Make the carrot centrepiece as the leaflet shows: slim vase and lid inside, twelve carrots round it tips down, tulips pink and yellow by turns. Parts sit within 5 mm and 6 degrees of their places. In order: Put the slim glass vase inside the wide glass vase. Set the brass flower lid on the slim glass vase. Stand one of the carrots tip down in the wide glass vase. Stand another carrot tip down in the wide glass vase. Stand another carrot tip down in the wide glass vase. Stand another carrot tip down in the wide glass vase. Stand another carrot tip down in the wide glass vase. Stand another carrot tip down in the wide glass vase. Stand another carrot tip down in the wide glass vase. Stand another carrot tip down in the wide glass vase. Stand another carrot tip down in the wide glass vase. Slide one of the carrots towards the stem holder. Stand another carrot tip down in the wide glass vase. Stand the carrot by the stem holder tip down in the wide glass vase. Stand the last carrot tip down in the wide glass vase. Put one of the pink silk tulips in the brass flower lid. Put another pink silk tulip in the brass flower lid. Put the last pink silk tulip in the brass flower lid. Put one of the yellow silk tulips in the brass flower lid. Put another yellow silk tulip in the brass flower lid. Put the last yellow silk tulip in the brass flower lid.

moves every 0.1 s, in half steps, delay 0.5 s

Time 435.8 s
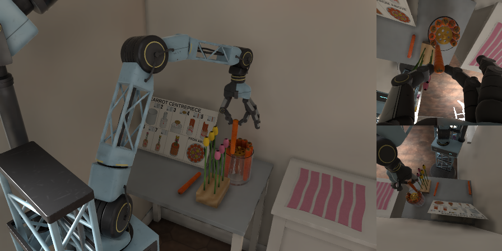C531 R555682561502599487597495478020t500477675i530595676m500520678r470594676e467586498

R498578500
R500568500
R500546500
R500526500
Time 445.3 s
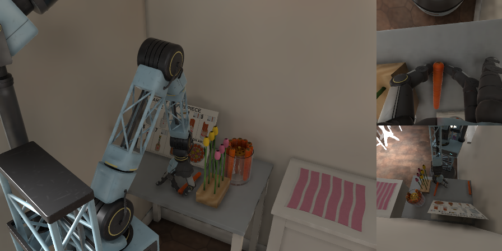C531 R495762541500600500417500556022t500474675i530609670m500519677r470614665e480588494

Ri500505497r500494503e532506484
Re532506484
Re532506484
Rr500498501e533508482
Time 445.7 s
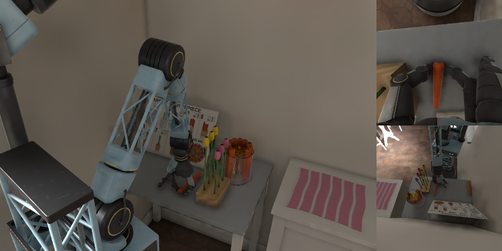C531 R495762541500600500417500556022t500474675i530604673m500519678r470605671e481588494

Re533508482
Re533510482
R500496500502502500500e523502482
R496484503508504497500e495486481
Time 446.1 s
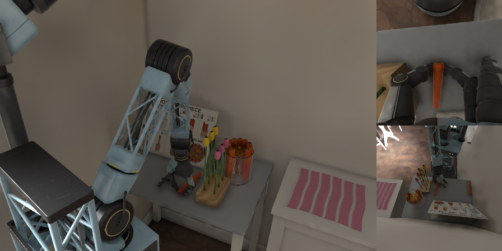C531 R495762541500600500417500556022t500475675i530607671m500520678r470597675e488589490

R495468505511506492500e464470480
R493458505512506490500e446462479
R493456509514506489500e439460478
R494458511514506489500e436464481
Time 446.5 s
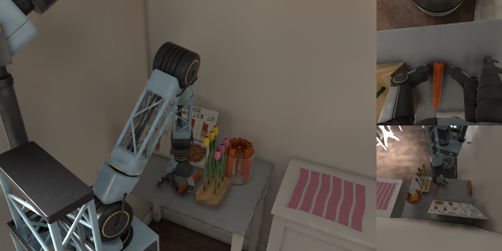C531 R495762541500600500417500556022t500475675i530608670m500520678r470596676e492590487

R497458515514508489500e434468483
R499458516514508489500e434470485
R499458516512508490500e433472487
R501460518512508488500e434478491
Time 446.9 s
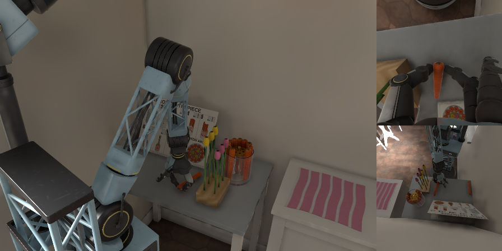C531 R494754542507599509420500560022t500475675i530608670m500520678r470596676e484583482

R502462522512510488500e438482493
R502464524512510488500e444484494
R504464524512510488500e448488495
R504466526512512488500e453490498
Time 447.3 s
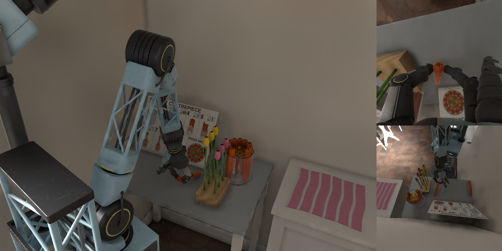C531 R494747545514598517423500564021t500475675i530608670m500520678r470596676e474578480

R506466525510512490500e468492493
R505464519503508495500e494492479
R506464511498504502500e511492470
R505464505495502505500e513492469
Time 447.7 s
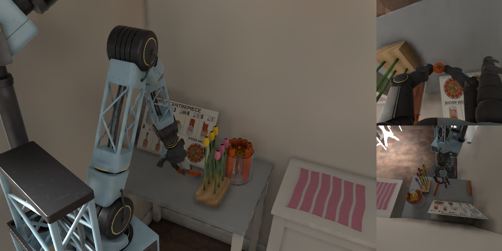C531 R494739550523594524428500569021t500475675i530608670m500519678r470596676e461574478

R501464506493502507500e509492472
R503460506492502510500e511494472
R504456501490500512500e511494472
R504452501488500514500e512494474
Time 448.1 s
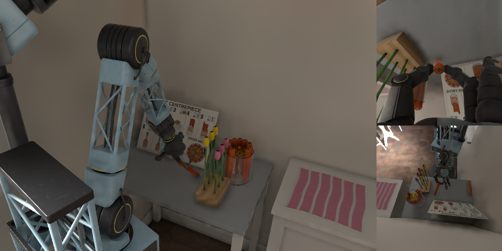C531 R496732555529592527433500574020t500476675i530608670m500519677r470596676e456572475

R500452502487500517500
R503444504483502519500
R505420503480506524500e506498487
R505396503480514526500
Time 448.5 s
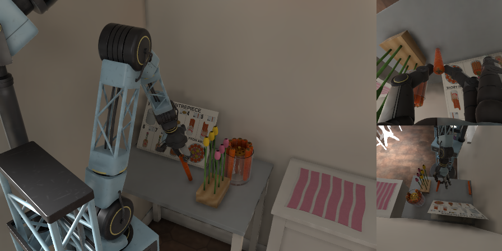C531 R496724555525594522434500575019t500476675i530608670m500518677r470596676e458571469

R502382502483528521500
R504378501490542514500
R502376502495556509500
R500374500497564505500
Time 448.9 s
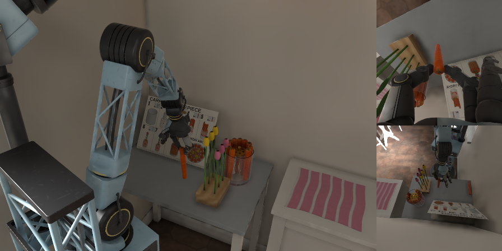C531 R496710556511599509435500576018t500477675i530608670m500517677r470596676e460569463

R502374498498566502500
R502374500498566500500
R502372498498568500500
R508374499498570500500
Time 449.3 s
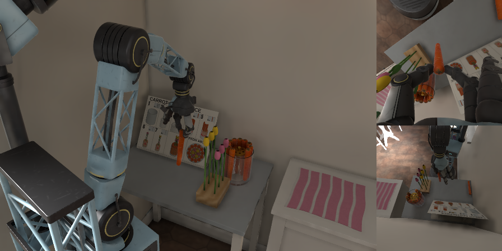C531 R496688556501600502453499588020t500476675i530608670m500519677r470596676e458568459

R518376499498574500500
R540390497500578500500
R575414497500584500500
R603442494498584500500
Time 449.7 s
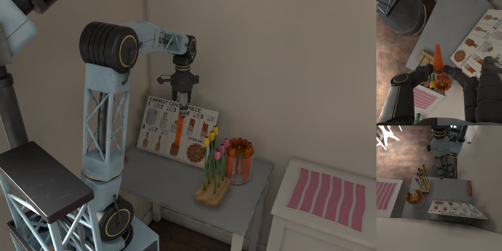C531 R496662556500600501499499600021t500476675i530608670m500520678r470596676e451566453

R621474495498578502500
R627494496500570500500
R631500493500566500500
R629500494500566500500
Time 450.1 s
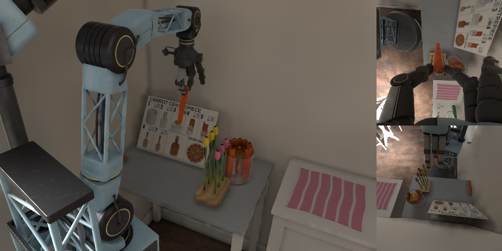C531 R502637556501600501550499586021t500476675i530608670m500520678r470596676e449565451

R629502494500566498500
R627504494500566498500
R623510495500570498500
R617530496500574498500
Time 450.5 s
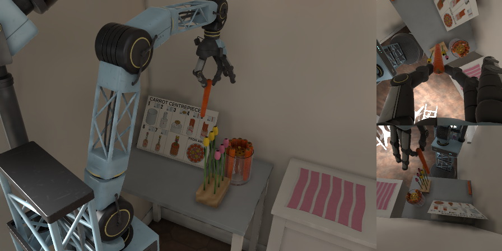C531 R526632555500600500588500548021t500476675i530608670m500520678r470596676e459568458

R599562495500580498500
R570590496502582498500
R536610500502578498500
R512614500502568498500
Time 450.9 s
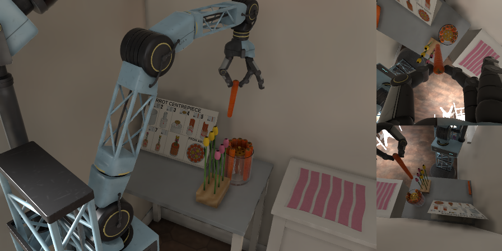C531 R553632554499600500600501501021t500476675i530608670m500520678r470596676e473574468

R502606500500556498500
R498584500500544498500
R498556500502530500500
R498532498502516500500
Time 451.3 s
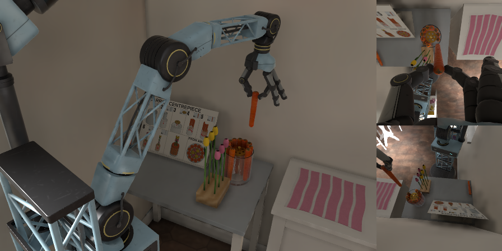C531 R572649553499600500580500440021t500476675i530608670m500520678r470596676e485581478

hold
R498502500
R498498502500500498500
hold
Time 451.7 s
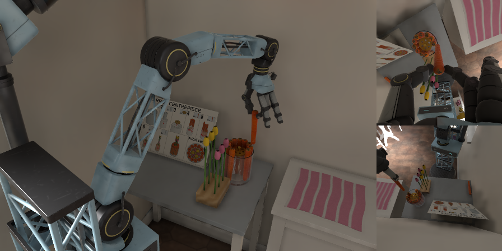C531 R572667553499600499557500418021t500476675i530608670m500520678r470596676e484582480

hold
R502500500495500505500t500508497m500488496
R504500499490500510500t500513496m500482494r500500499
R507502503484500513500m500481493
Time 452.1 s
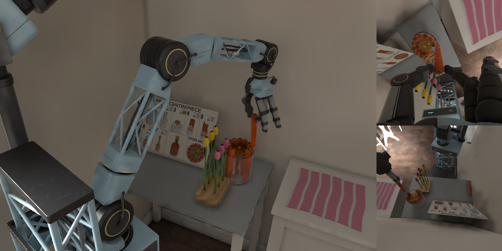C531 R572669553500600500553500415021t500476675i530608670m500520678r470596676e484582481

R504502501482500513500
R502500502486500511500m500480492r500499500
R502500502489500508500
R502498500495500505500
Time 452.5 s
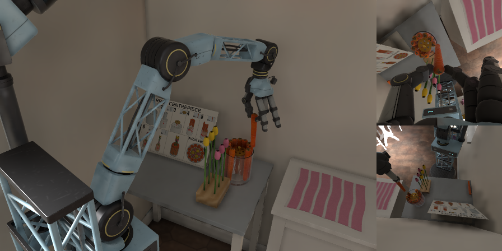C531 R572669553497600496553499415020t500476675i530608670m500519678r470595676e486584483

hold
hold
hold
R488502512
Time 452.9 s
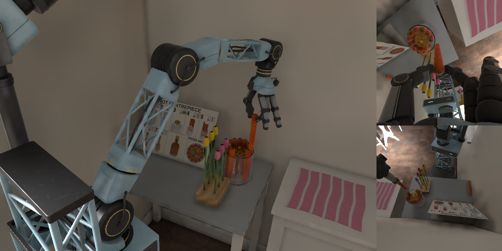C531 R573669553490599487553494416020t500476675i530608670m500519678r470595676e491589488

R476504523
R470508528500500498500
R474512525502500498500
R484520515
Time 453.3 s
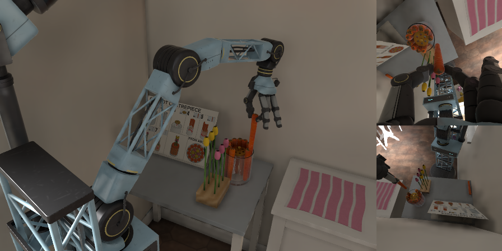C531 R573669553488598486553494416020t500476675i530608670m500519678r470594676e492591490

R495528505
R500540500
R500550500e508506501
R500560500e511508502
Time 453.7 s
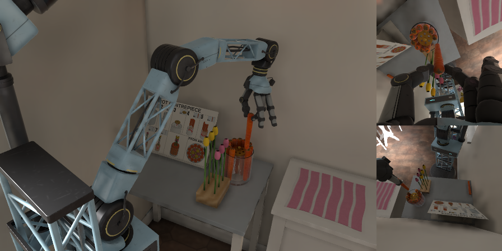C531 R568671558489598485553493416020t500476675i530608670m500519678r470594676e490591491

R502568500e509508507
R502578500e510512512
R500588500e513516514
R500594500
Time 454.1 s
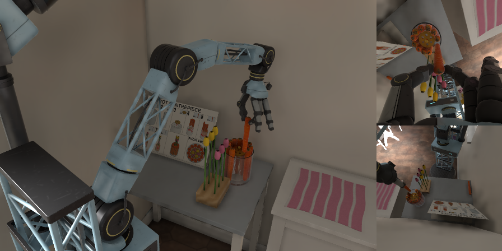C531 R567679559489598486553494416020t500476675i530608670m500519678r470594676e490591492

R500592500
R500588500
R500578500
R500558500
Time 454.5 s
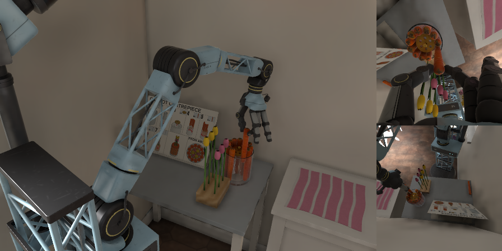C531 R567693559489598486553494416020t500476675i530608670m500519678r470594676e492593493

R500536500
R500520500
R500514500
R500508500
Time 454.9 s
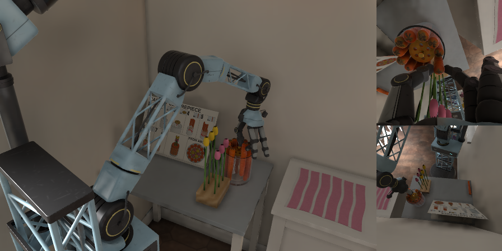C531 R567713559489598486553494416020t500476675i530608670m500519678r470594676e495598497

hold
hold
R500504498t500506498m500490497
Rt500499500m500499500
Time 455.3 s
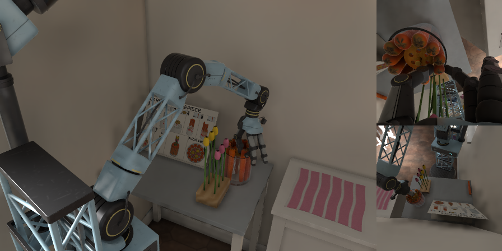C531 R567720559489598486553494416020t500476675i530608670m500519678r470594676e497601500

Rm500501500
Rt500499500
Rt500499500m500501500
Rt500499500i500501499m500501500r500502499
Rt500495500i500502499m500505500r500504498
hold
Rt500497500i500506496r500509496
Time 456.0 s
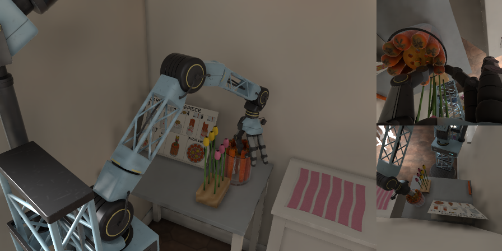C531 R567721559489598486553494416023t500475675i530608670m500521678r470594676e497601500

Ri500509494r500517491
Ri500512491m500501500r500516491
R500498500i500510492r500515490
Ri500508493r500512491
